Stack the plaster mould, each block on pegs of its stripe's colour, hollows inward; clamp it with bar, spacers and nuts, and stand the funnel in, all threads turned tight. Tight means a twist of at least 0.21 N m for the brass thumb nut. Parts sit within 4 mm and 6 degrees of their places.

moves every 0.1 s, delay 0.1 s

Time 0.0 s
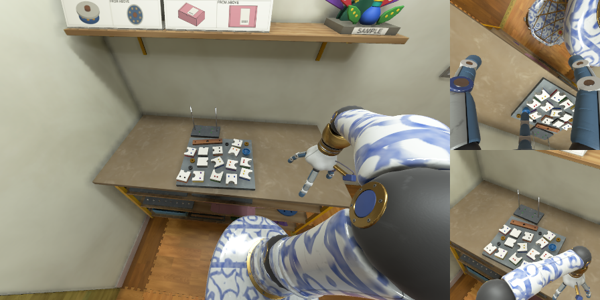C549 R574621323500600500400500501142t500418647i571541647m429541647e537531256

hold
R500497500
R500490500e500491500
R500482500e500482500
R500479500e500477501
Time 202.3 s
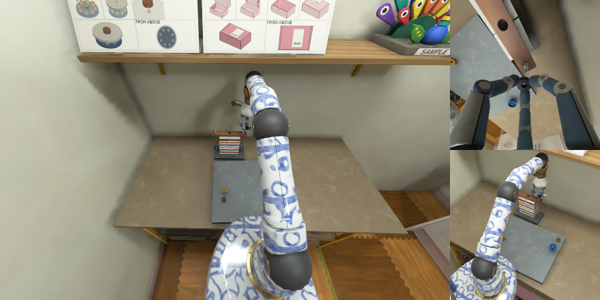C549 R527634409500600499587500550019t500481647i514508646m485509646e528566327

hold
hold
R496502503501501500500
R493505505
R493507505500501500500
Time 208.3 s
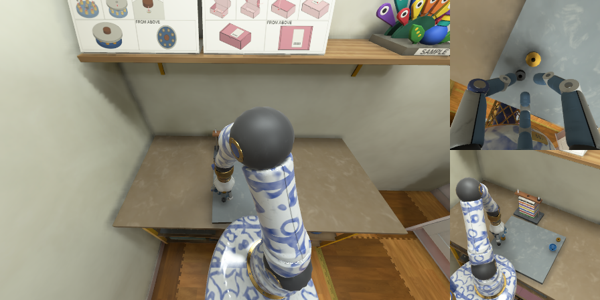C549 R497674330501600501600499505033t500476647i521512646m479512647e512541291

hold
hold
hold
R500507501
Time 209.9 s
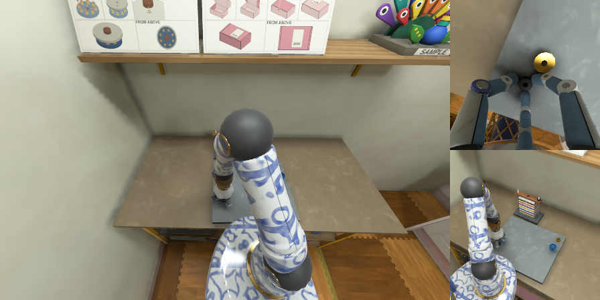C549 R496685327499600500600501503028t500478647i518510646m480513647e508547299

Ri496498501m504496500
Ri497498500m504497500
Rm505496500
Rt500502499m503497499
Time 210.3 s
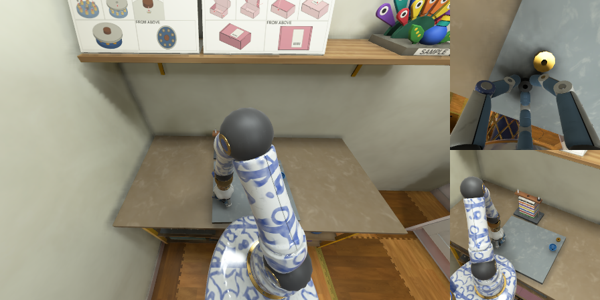C549 R496685327500600499600500503022t500483647i515509647m481512647e508547299

Rt500505497i495497497m506496497
Rt500508496i491495495m510494495
hold
R499499502t500506498i493496497
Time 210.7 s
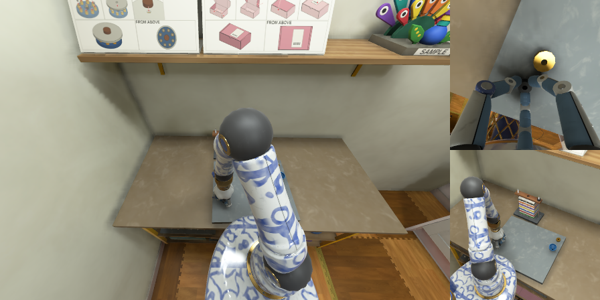C549 R497685327500600499600500503018t500485646i512507645m481511646e507547299

R499493502
R500485500i493498497
R500478499
R500478500
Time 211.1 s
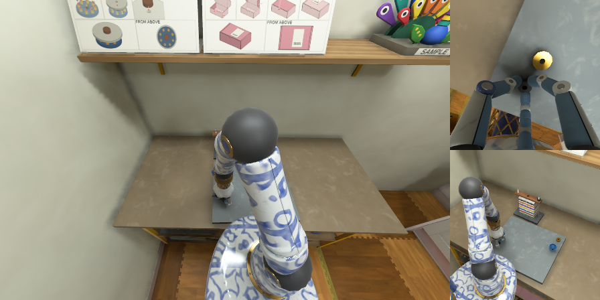C549 R497681327500600500600500503017t500485646i513507646m482511646e509545297

R500482500
R501489500
hold
R500499500
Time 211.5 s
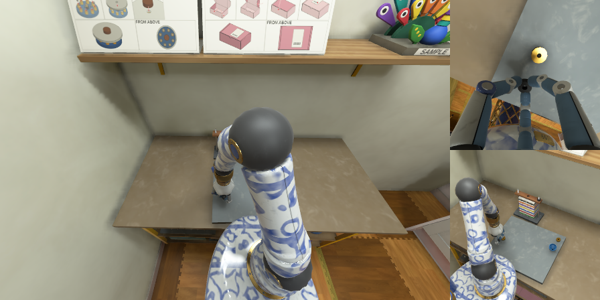C549 R497675327500600500600500503017t500485646i512507646m482511646e512541290

hold
R500500500
B500503500
Ri492499497m509493496 B500512500
B500523500
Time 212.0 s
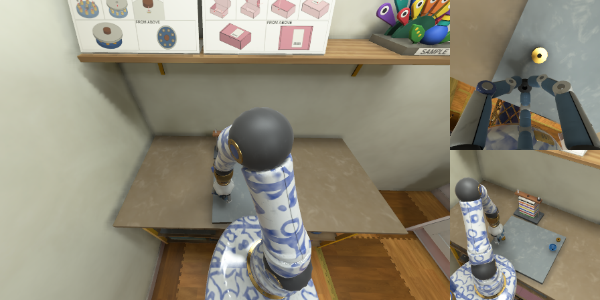C549 R496675327500600500600500503017t500485646i512507646m482511646e512541290

B499530500
B499531500
B499526500
B500516500
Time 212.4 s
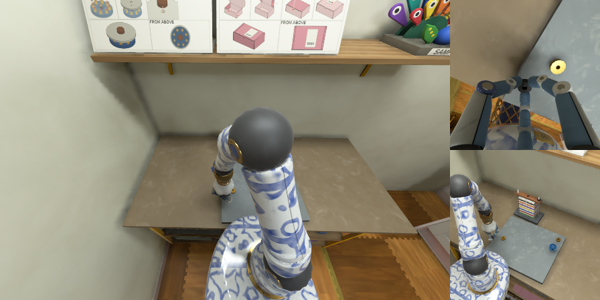C549 R497675327500600500600500503017t500486646i512507646m481511647e513541290

hold
hold
hold
hold
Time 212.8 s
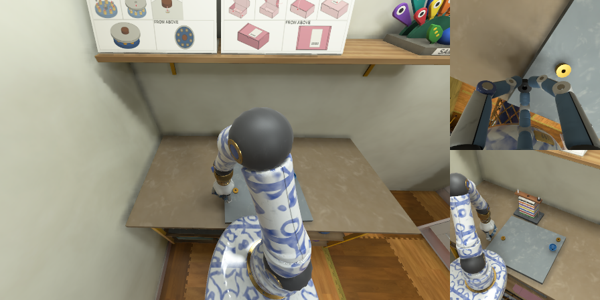C549 R496675327500600500600500503017t500486646i512507646m481511647e511541290

hold
Rm510495496
hold
hold
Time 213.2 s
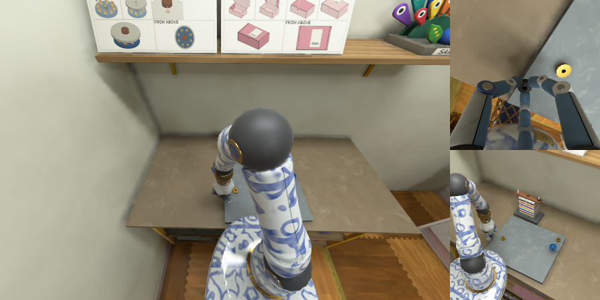C549 R496675327500600500600500503017t500486646i512507646m481511647e512541290

R501494507
R501488515
R501480526
R502474534500501500500
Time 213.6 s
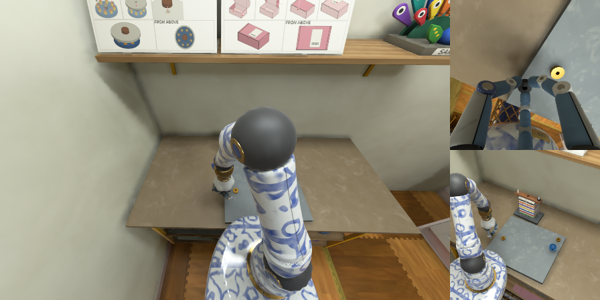C549 R497671332500600500600500503017t500486646i512507646m481511647e512541290

R503470539
R503469540
R502469541
R502469541501501499500t499504498i494499497m511494495
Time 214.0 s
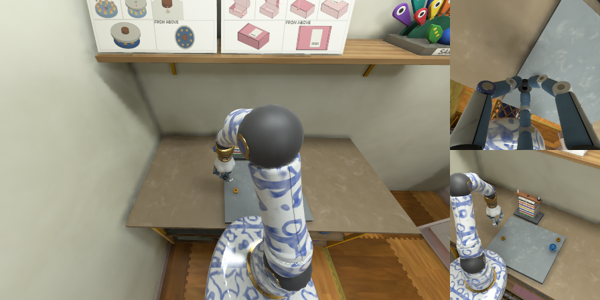C549 R497659348499600499600501502017t500486646i512507646m481511647e515540291

R502468542
R503469541500501500500
R503470542
R503473543
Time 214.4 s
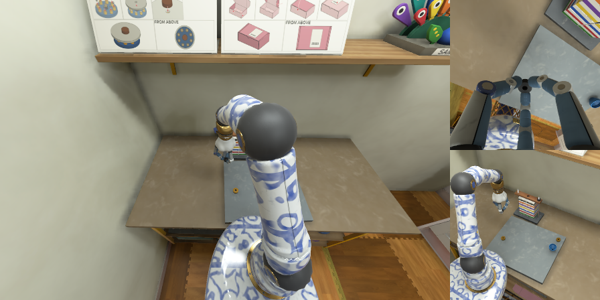C549 R499644368500600499600500501017t500486646i512508646m482512647e515543298

R502476546501501500500
R502481548
R503487549
R503492550500501500500
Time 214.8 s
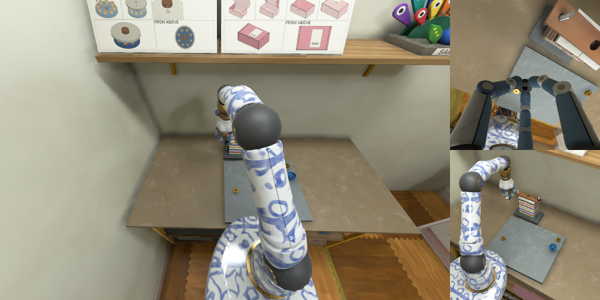C549 R500635388500600499600500500017t500486646i512508645m482512647e513553311

R502497548
R502500545
R502501533
R501501522
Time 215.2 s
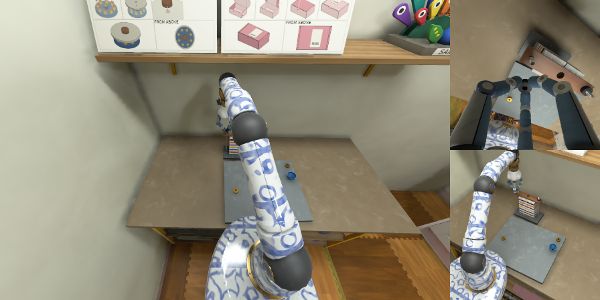C549 R500634405500600499600500499017t500486646i512508645m482512647e514566324

R500500511
hold
R500500500501500500500
hold
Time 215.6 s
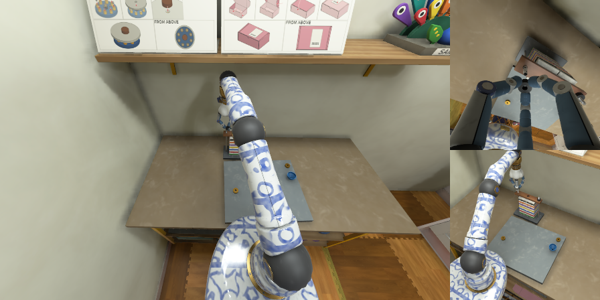C549 R500634409500600500600500499017t500486646i512508645m482512647e515574329

hold
R498502505
R496504508500501500500
R497507508
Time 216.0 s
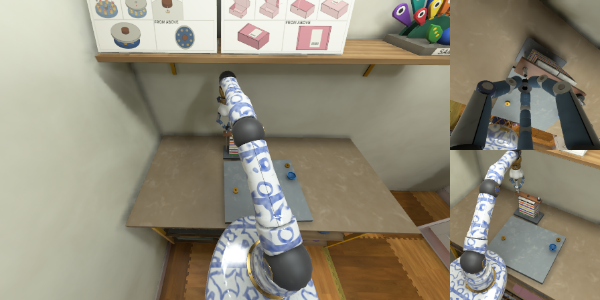C549 R500635410500600500600500499017t500486646i512508645m482512647e515575330

R498507505
R499506503
R499506501
R500505500
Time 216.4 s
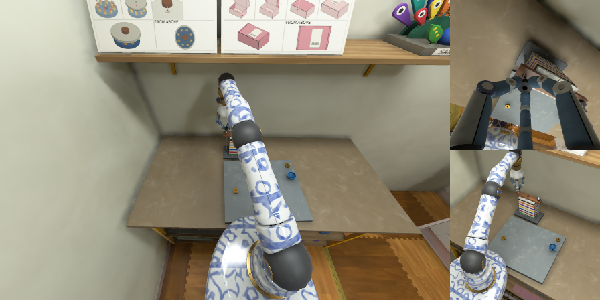C549 R499638412500600500600500498017t500486646i512508645m482512647e515580333

R500504500
hold
hold
hold
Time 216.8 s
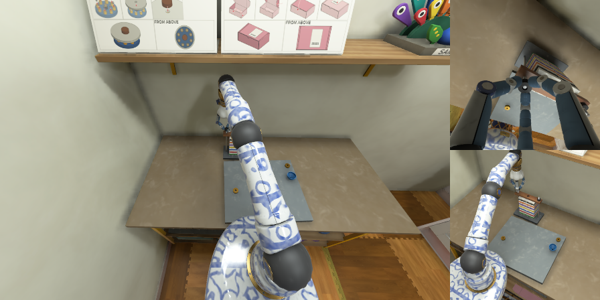C549 R499639412500600500600500498017t500486646i512508645m482512647e515580333

R501507499
R500513500
R500514500
R500510500
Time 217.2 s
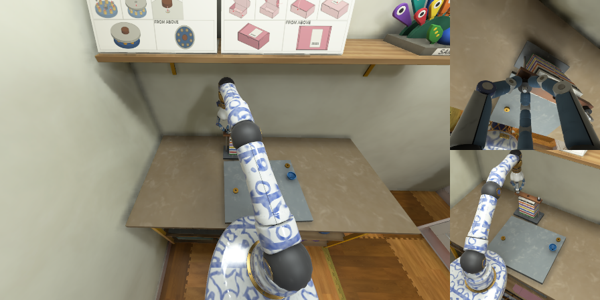C549 R499643412500600500600500498017t500486646i512508645m482512647e514580332

R500505500
hold
hold
Rt499503499i494500499m509494496
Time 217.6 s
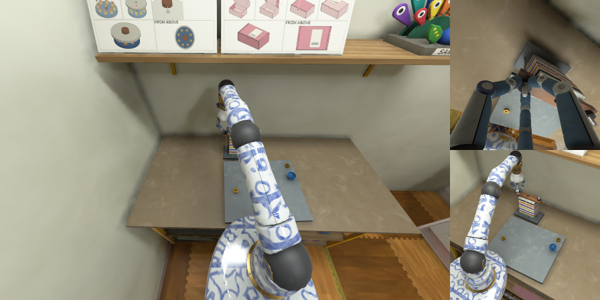C549 R499645412500600500600500498017t500486646i512507646m482511646e514580333

Rt500501499i498500499m504498498
Rt500499500i500500499m499500500
Rt500499500i501501499m499501500
Rt500498500i501501500m498501500
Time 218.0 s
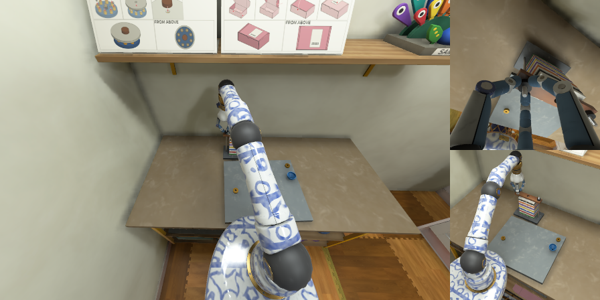C549 R499645412500600500600500498019t500484646i513507646m482512646e514580333

Rt500498500i502502500m498501500
Rt500495500i504503501m495503501
Rt500494500i506504501m493503501
Rt500495500i507504501m492503501
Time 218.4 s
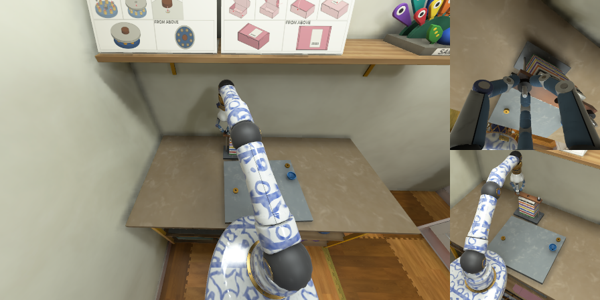C549 R499645412500600500600500498025t500480646i515509646m480512645e514580333

Rt500497500i507504501m493503501
Ri506503501m494502502
Ri501500500m495502502
Ri499499500
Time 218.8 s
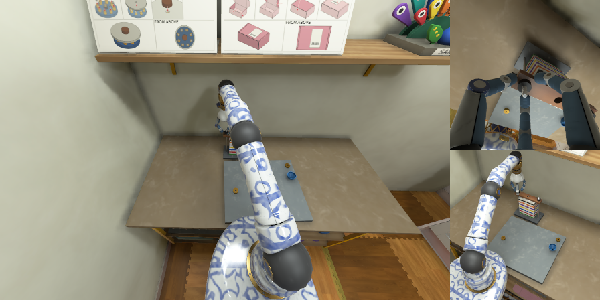C549 R499645412500600500600500498036t500476646i523513647m476514646e514580333

Ri498499500m496502502
hold
hold
R500492500
R501482498500499500500t500497500i502501500m494503501
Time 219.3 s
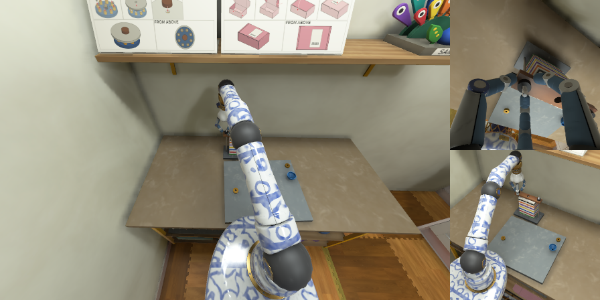C549 R499645412500600500600500498035t500476646i521512647m475514646e514580333

R502474489500495500500m499501500
R504472477500488500500t500497500i502501500m503499499
R507481462500480500500m505497499
R509494451500475500500m505497499
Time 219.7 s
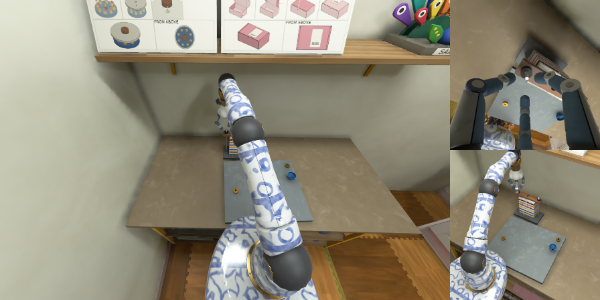C549 R500635408500600500600500507041t500473646i523513647m472516647e514571327

R509503446500472500500
R509509448499472500500
R508516450499472499500
R509522453499472499500
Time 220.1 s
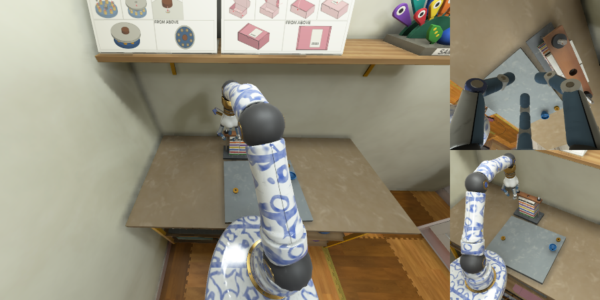C549 R503635387499600501590500544038t500473646i523513647m476514646e518550309

R508528456499472499500
R508533459499472500500
R507536461499472500500
R507538462499472500500
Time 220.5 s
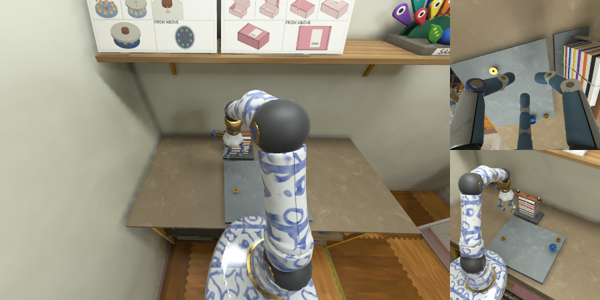C549 R507647368500600501564499577038t500473646i523513647m476513646e522542299

R506539462499472499500
R507539462499472499500
R506536463499473500500
R506533466499475500500
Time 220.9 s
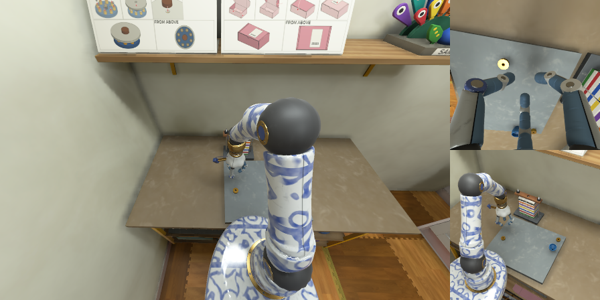C549 R510663351500600500527499596038t500473646i523513647m476513646e524541297

R505526474500481500500
R503517483500488500500
R501508491500494500500
hold
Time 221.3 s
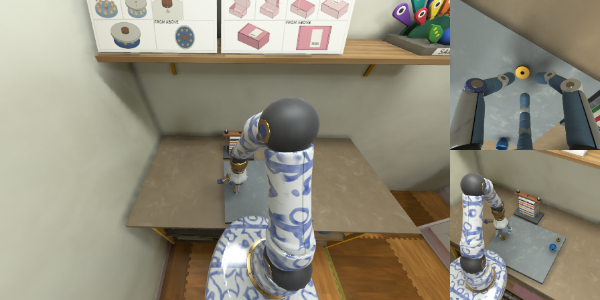C549 R512675340500600500499500600038t500473646i523513647m476513646e525542300

hold
hold
R501507500
R500514500
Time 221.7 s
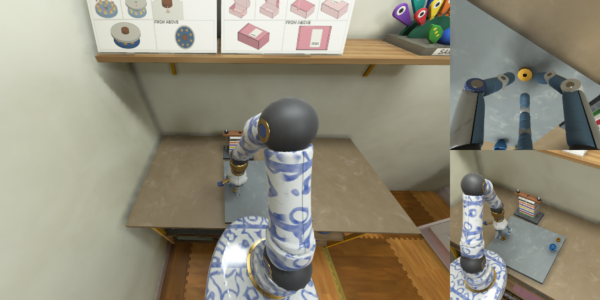C549 R512676339500600500497500600038t500473646i523513647m476513646e525542300

R500517500
R500517500
R500515500
R500513500
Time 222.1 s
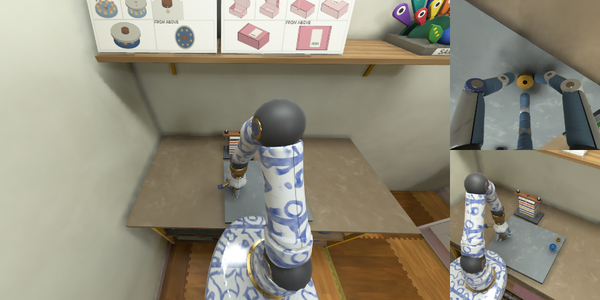C549 R512683339500600500497500600038t500473646i523513647m476513646e523546305

R500507500
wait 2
Rt500502500i498499500m502499500
Rt500504500i496498500m504498500
hold
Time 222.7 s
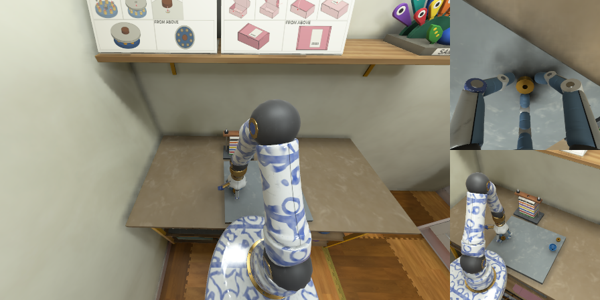C549 R512685339500600500497500600038t500473646i523513646m477513646e522548308

Rt500505500i496497500m504498500
Rt500504500i495497500m504498500
Rt500504500m504498500
Rt500499500i495497500m501499500
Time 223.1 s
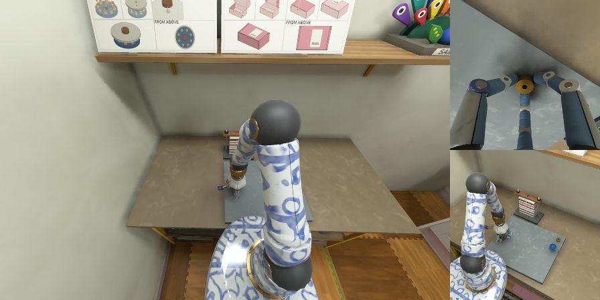C549 R512685340500600501497499600029t500478647i521512647m481511647e523548308

Rt500502499i496498498m502498499
Rt500505498i492495496m506496497
Rt500509497i489493495m510494495
R501500500t500508497i489494495m510494495
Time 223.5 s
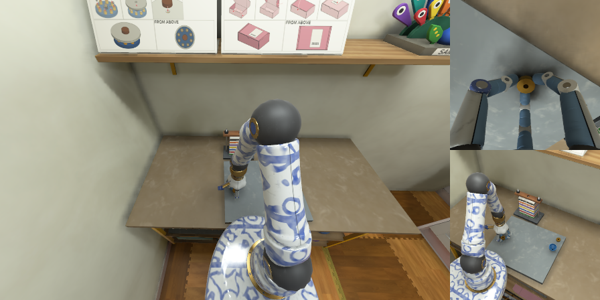C549 R512685339500600501497499600026t500479646i519511646m483510646e523548308

R501495500
R500488500
R500480500
R500477500
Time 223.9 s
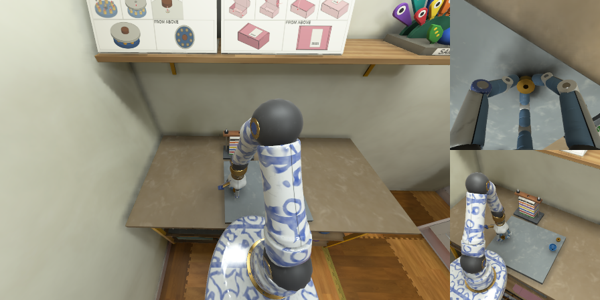C549 R512683339500600500497500600024t500480646i518511646m483509646e523546306

R500480500
R500485500
R500492500
hold
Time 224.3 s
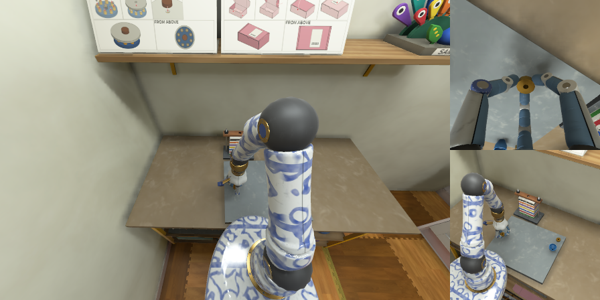C549 R512675339500600500497500600024t500480646i518511646m483509646e525542299

Ri491494496m510496496
hold
R501498501499498500500
R503493507499492500500
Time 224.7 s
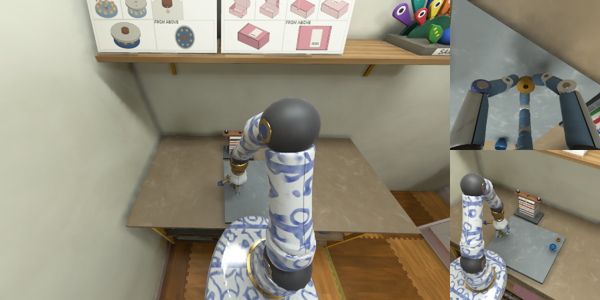C549 R512674339500600500497500600024t500480646i518511646m484509646e525542299

R505487514500485500500
R506482519500478500500
R508478522500474500500
R509477525500472500500
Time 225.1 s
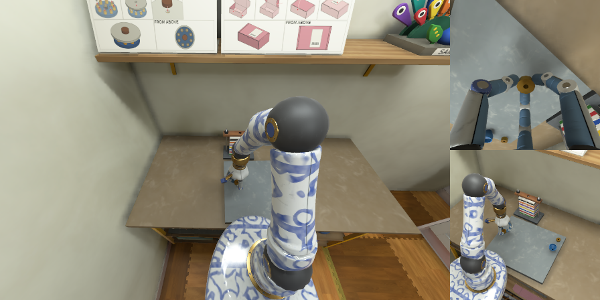C549 R514668346500600499472501596024t500480646i519510646m484509646e530541298

R509477525500472500500
R508477525500472500500
R508476524500472500500
R509477524500471500500
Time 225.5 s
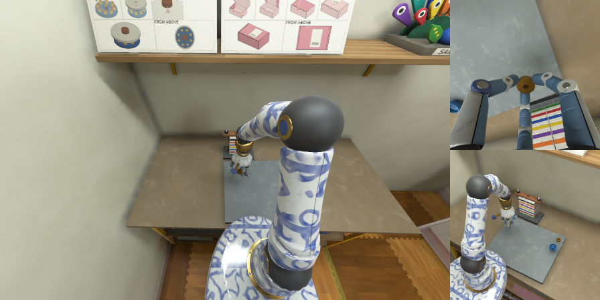C549 R517659355500600499440500580024t500480646i519510646m484509646e534541298

R509477525501471500500
R508477525501472500500
R508477524500472500500
R508478524500472499500
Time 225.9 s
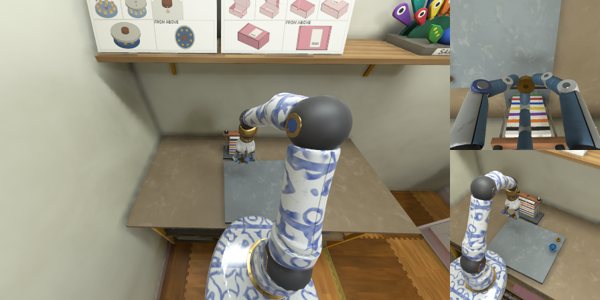C549 R521649366500600500412500548024t500480646i519510646m484509646e538541300

R509479525500472499500
R509481526500472500500
R509483527500472500500
R509485528500471500500
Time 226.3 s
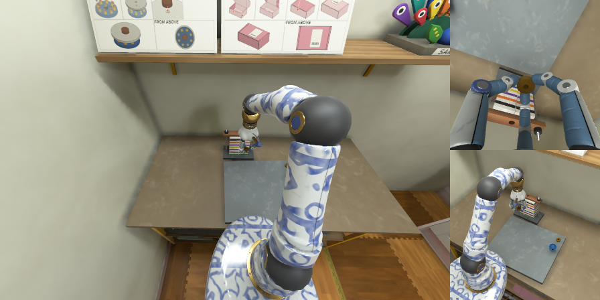C549 R524640376500600499400500509024t500480646i519510646m484509646e541544304

R510488529501471500500
R510491529501472500500
R511493530500472500500
R511496531500472500500
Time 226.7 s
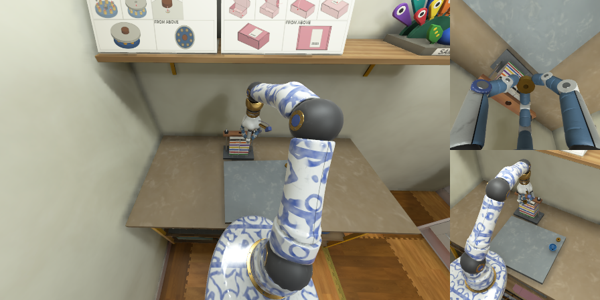C549 R528635389500600500406500467024t500480646i519510646m484509646e545550312

R511498532501472500500
R511499532501472500500
R510499532501472500500
R508500528500476500500
